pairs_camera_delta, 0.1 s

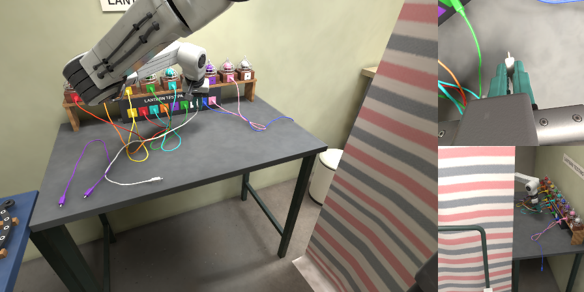R -85 -163 926, 0 54 84, 100 2 0, 11. Base. Camera 1309, 1 -83 -56

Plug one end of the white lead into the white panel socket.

position x=-2 y=-20 z=+46 rotation rx=+0.2 ry=-11.5 rz=-7.4 grip=-11 | base forward=+0 left=+0 turn_left=+0.0
